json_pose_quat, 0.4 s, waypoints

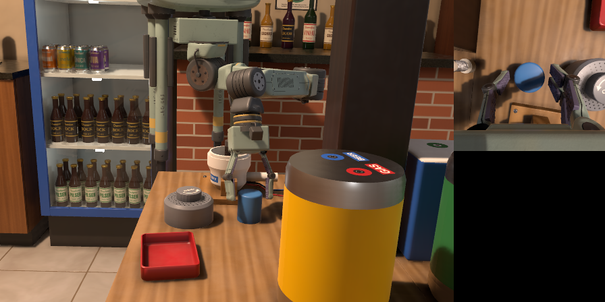R 827 -41 62, 34 -3 -94, -8 -100 0, 74. Camera 1733 -359 427, -93 27 -27, 27 96 3
{"arm": {"position": [0.827, -0.041, 0.062], "rotation": [0.008, 0.984, -0.041, 0.173], "gripper": 0.074}}

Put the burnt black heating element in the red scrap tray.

{"arm": {"position": [0.806, -0.041, 0.150], "rotation": [0.008, 0.983, -0.041, 0.179], "gripper": 0.044}}
